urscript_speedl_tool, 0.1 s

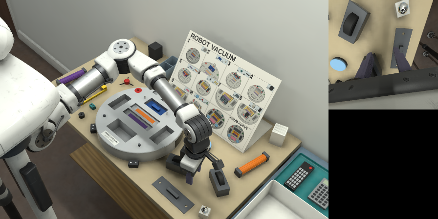R 91 1013 692, 0 100 1, -50 1 -87, 46. Base. Camera 1906, 0 72 70, 100 0 0

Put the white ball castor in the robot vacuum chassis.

speedl(in_tool([0.165, 0.151, 0.013, 0.02, 0.02, -0.22]), a=5)
rq_move(140)
set_base([0.000, 0.000, 0.00])
